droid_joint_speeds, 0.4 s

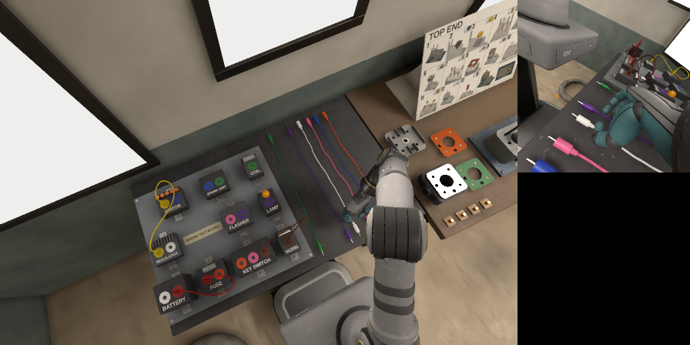R joints 19 47 -26 95 -146 -86 41, 325 -162 38, -37 3 -93, 7 100 0, 10, tips 14 24 90, 15 55 91, 6 37 62. Torso joints 583. Base. Camera 282 130 901, 35 -11 -93, -45 -89 -6

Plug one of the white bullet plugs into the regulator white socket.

[0.04, 0.07, 0.00, 0.08, 0.01, 0.11, -0.11, 0.88, 0.000, 0.000, 0.000, 0.000, 0.000, 0.000, 0.000, 0.000, 0.000, 0.000, 0.000, 0.000, 0.000]
